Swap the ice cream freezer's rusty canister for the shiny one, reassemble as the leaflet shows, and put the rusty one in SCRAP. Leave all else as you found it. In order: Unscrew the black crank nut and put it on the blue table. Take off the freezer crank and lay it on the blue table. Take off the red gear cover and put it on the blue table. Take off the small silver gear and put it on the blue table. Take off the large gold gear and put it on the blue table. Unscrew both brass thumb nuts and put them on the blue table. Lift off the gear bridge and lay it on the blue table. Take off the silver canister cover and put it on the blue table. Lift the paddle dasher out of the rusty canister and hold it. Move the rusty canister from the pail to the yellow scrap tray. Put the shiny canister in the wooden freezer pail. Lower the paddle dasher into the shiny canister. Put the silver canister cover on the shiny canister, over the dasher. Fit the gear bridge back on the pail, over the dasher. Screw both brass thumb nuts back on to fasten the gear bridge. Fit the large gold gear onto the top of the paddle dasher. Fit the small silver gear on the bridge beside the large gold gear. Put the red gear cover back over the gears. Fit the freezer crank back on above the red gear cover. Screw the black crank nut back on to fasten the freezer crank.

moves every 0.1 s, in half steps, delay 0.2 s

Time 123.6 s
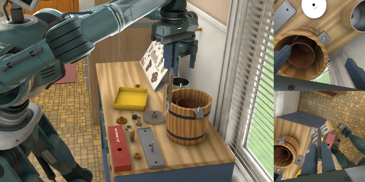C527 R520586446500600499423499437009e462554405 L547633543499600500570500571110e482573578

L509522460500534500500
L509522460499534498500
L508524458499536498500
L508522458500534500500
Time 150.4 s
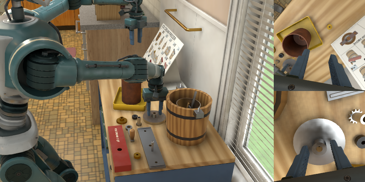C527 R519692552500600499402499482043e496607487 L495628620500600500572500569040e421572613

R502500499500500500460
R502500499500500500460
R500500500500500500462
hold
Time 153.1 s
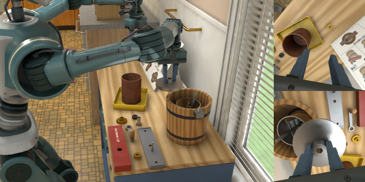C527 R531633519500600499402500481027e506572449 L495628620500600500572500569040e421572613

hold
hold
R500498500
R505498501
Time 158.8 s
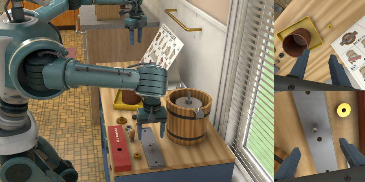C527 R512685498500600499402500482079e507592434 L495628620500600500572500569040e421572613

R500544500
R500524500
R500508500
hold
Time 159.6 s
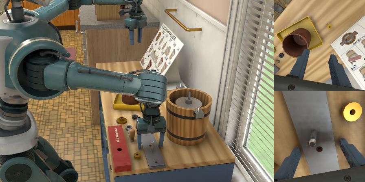C527 R512697498500600499402500482078e507599437 L495628620500600500572500569040e421572613

R500500500500500500460
R500500500500500500490
R500500500500500500490
R500500500500500500490
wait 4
R501470502
R501440502
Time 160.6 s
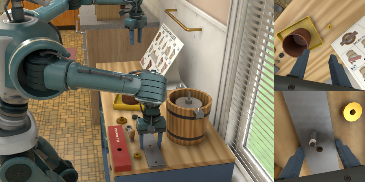C527 R512697498500600499402500482062e507599437 L495628620500600500572500569040e421572613

R502412503
R500398500e495444475
R504392502e495442480
R509392507e493448481
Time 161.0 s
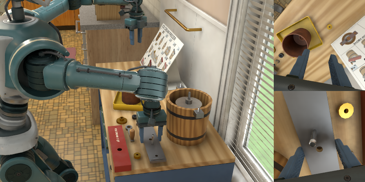C527 R512687498500600499402500482062e507593434 L495628620499600500572500569040e421572613

R515396510e493452488
R522400513e494458497
R533404520e495460503
R544412527e499468517
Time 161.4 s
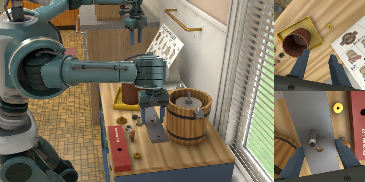C527 R514665499500600499402500482062e506582430 L495628620499600500572500569040e421572613

R559424537500498500500e502474534
R569440543e504484546
R566458540502498499500e506490553
R554470533502498499500
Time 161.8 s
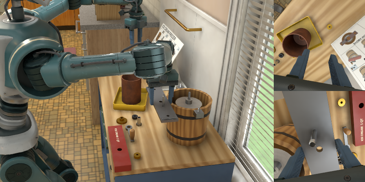C527 R523647504500600499402499482062e505575433 L495628620500600500572500569040e421572613

R532482518
hold
hold
hold
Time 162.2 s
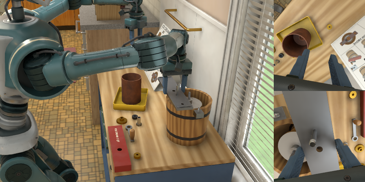C527 R534640511499600499402499481062e506574442 L495628620499600500572500569040e421572613

hold
R528498516
R557498534
R577500547
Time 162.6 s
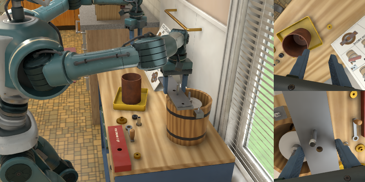C527 R534640511500600500402500481062e506574442 L495628620499600500572500569040e421572613

R577502547499500498500
R552510532
R523520515
R506526503
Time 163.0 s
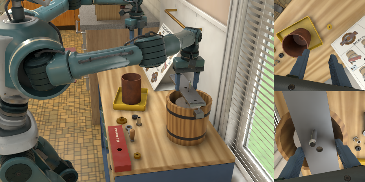C527 R548640519499600499402499480062e507578457 L495628620499600500572500569040e421572613

R503526501
R501526502
R501524502
R500524500
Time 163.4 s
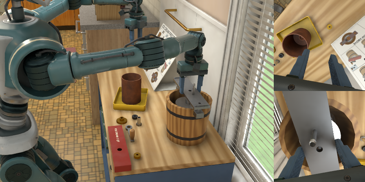C527 R551646520500600499402500480062e507582461 L495628620499600500572500569040e421572613

R499524498
R500514500
hold
hold
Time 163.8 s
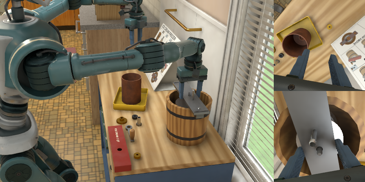C527 R551651521500600499402500480062e507585462 L495628620499600500572500569040e421572613

hold
R500504500500500500516
hold
hold
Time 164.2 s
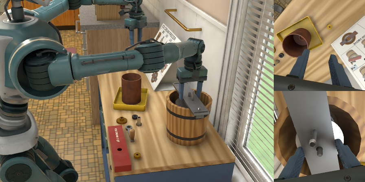C527 R551652521500600499402500480064e507585462 L495628620500600500572500569040e421572613

hold
R497484499500500500494
R493454500
R474434499500500500485
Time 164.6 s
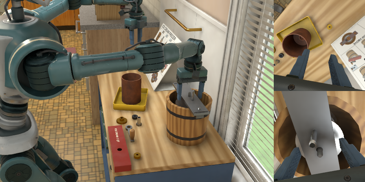C527 R551652521500600499402500480078e507585462 L495628620499600500572500569040e421572613

R446428499
R425434498500500500485e495444456
R415438497
R417446498500500500489
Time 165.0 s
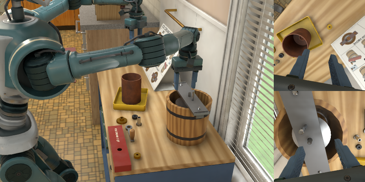C527 R544639521500600499402500480056e507578457 L495628620499600500572500569040e421572613

R429454498
R451470499499500503500
R478486499
hold
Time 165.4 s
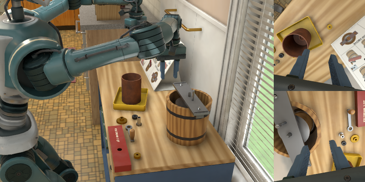C527 R528628520501600500402501480041e505569450 L495628620500600500572500569040e421572613

hold
hold
B500500495
B500500482
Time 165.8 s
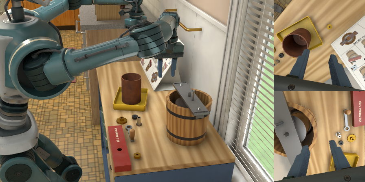C527 R527627520500600499402500480041e505568449 L495628620499600500572500569040e421572613

B500500465
B500500449
B500500439
B500500436
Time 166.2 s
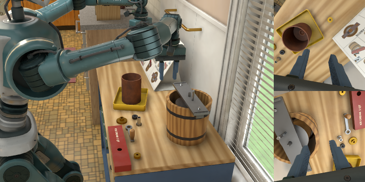C527 R528627511500600499401500487041e502568444 L503628613500600500577500564040e427572612

R498500501 B500500441
R498500501 B500500451
B500500467
B500500485
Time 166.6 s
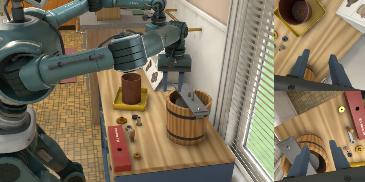C527 R529627487500600499400500505041e492568425 L523628591499600500587500549040e447572604

hold
hold
hold
hold
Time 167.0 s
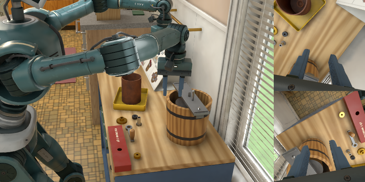C527 R528627482500600499400500509041e487568419 L527628586499600500589500546040e454572600

R491516501500484500500 L492516514500486500500
R481534500500470500500 L484534528500470500500
R478544499500462500500 L479544536500464500500
R478542499500462500500 L479542536500462500500
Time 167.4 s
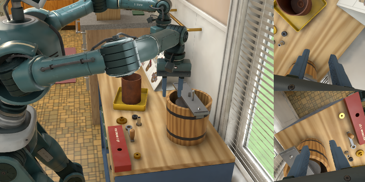C527 R527630482500600499400500502041e488568419 L526630588499600501586500552040e453572601

R478542499500462500500 L479542536500462500500
R477542500500462500500 L478542534500464500500
R478542499500462500500 L479542536500464500500
R478542499500462500500 L477542537500462500500
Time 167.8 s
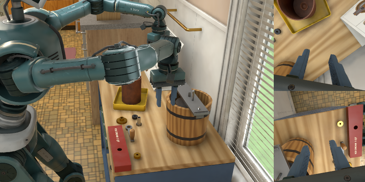C527 R523639481500600499403500474041e488573416 L521639595499600500568500573040e449576607

R478542499501462502500 L477542537500462500500
R478542499501462502500 L479542536500464500500
R478542499500462500500 L479542536500464500500
R478542499500462500500e502512499 L479542536500462500500
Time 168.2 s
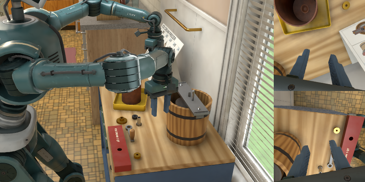C527 R518648481500600499414499448041e488577415 L517648602499600500546500589040e445579612

R478540502500462500500 L478542534500462500500
R477540500500462500500 L479542536499462498500
R478542499500462500500 L479542536500464500500
R480542498500462500500 L479542536500464500500
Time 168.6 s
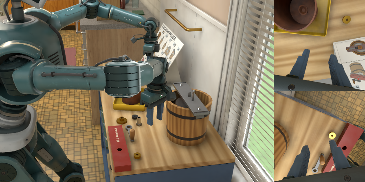C527 R514656481500600499432499426041e489580414 L512657610499600500520500598040e441583615

R478542499500462500500 L478542534500464500500e489512509
R478542499500462500500 L479542536500462500500e486512508
R477542500500462500500 L479540536500462500500e488512507
R479540501500462500500 L479542536500464500500
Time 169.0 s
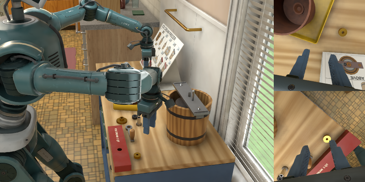C527 R509665481500600499456499410041e489585414 L508666617499600500493500600040e438586617

R477542500501462502500 L479542536500462500500
R478542499501462502500 L479542536502462499500
R478542499502462499500 L478542534502464499500
R479540501502462499500 L478542534500464500500
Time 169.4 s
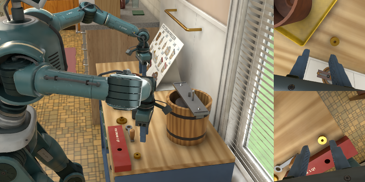C527 R504674481499600499482499402041e490589414 L504675625499600500466500594040e436589619

R478540499500462500500 L480542533499464498500
R481538500500466500500 L482538532500468500500
R486524499500480500500 L489522521500480500500
R495508499500492500500
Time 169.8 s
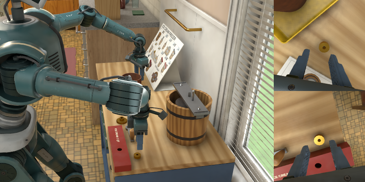C527 R500683481500600499510499401041e490594415 L499684632500600500443500582040e435594620

R500500500
hold
hold
hold
R500526500e503510512 L499528498
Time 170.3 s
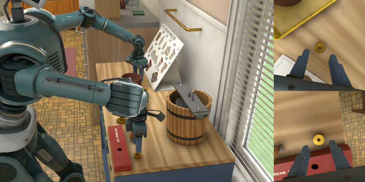C527 R499685481500600499516499401041e490595416 L499685634500600500438500578040e434595620

R498552501 L497554499
R498558501 L497560499
R501544502 L502544499
R500524500 L502522499
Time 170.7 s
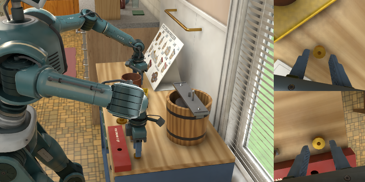C527 R499692481500600499516499401041e490597418 L498692634499600500438499578040e436598619

L500508500
hold
R500500500500500500460 L498500501500500500460
L500500500
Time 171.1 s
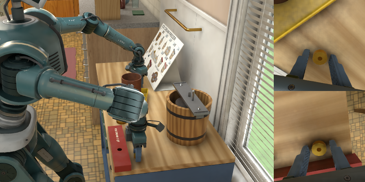C527 R499696481500600499516499401041e490601419 L498697634500600500438500578040e438602617

hold
hold
hold
hold
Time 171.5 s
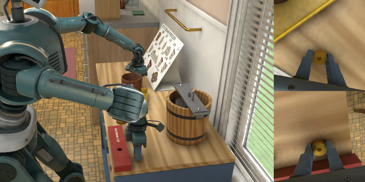C527 R499696481500600499516499401026e490601419 L498697634500600500438500578026e437602617

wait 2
R503470501 L501468495500494500500
R510440501 L506438487500486500500
R529416502 L516426472500480500500
R545414501 L522438455500476500500
R563416504500498500500 L527444447500470500500e510460497
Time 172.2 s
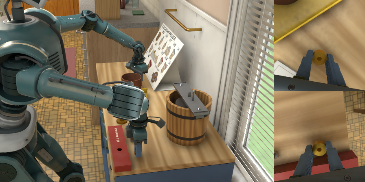C527 R500690482500600499516499401026e490598418 L499690632500600500434500575026e436598619

R575422505 L527444447498464501500
R580426506 L527440444498462501500
R580430506500498500500 L526440443500462500500
R580428506 L528438442500462500500
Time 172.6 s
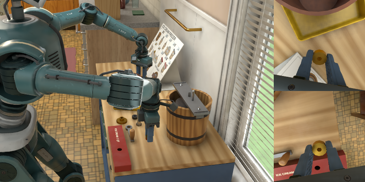C527 R512673482500600499517499401026e490589416 L504678622500600500420500560026e437590618

R579428504499498498500 L529438439498460501500
R580430506 L529446439498460501500
R582432505 L530454440500462500500
R587440506500498500500 L529464443500462500500
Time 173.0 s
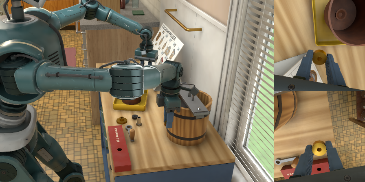C527 R528658483499600499518499402026e491584421 L509665610499600500406499535026e440583616

R592452506 L527472444500462500500
R586470505499498498500 L526478443498460501500e530478468
R572484504 L528480442497460499500e532482467
R542496501 L528478442499462498500
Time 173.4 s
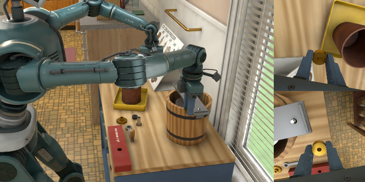C527 R546645484499600499519500402026e493582433 L515657598499600501400499508026e446579611

L528480442500462500500
L528480442500460500500
R500500500 L529482439500460500500
L528480442500462500500
